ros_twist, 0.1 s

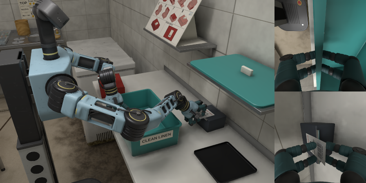R 712 -204 919, 76 4 -64, -64 -3 -77, 15, tips 19 -15 109, 19 16 109, -19 16 109, -19 -16 109. L 310 -90 935, 14 -21 -97, 99 4 13, 0, tips 18 7 109, 19 -7 108, -19 -8 108, -19 7 108. Base. Camera 86 -1005 1602, 29 82 -48, 94 -34 -1

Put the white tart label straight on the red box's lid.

right_twist: {linear: {x: 0.000, y: 0.000, z: 0.000}, angular: {x: 0.00, y: 0.00, z: 0.00}}
right_gripper: {position: 0.006}
right_thumb: {thumb_x: 0.000, thumb_y: 0.018, thumb_z: 0.000}
right_index: {index_x: 0.000, index_y: -0.016, index_z: 0.000}
right_middle: {middle_x: 0.000, middle_y: -0.016, middle_z: 0.000}
right_ring: {ring_x: 0.000, ring_y: 0.017, ring_z: 0.000}
left_twist: {linear: {x: 0.000, y: 0.000, z: 0.000}, angular: {x: 0.00, y: 0.00, z: 0.00}}
left_gripper: {position: 0.000}
left_thumb: {thumb_x: 0.000, thumb_y: 0.000, thumb_z: 0.000}
left_index: {index_x: 0.000, index_y: 0.000, index_z: 0.000}
left_middle: {middle_x: 0.000, middle_y: 0.000, middle_z: 0.000}
left_ring: {ring_x: 0.000, ring_y: 0.000, ring_z: 0.000}
cmd_vel: {linear: {x: 0.000, y: 0.000}, angular: {z: 0.00}}
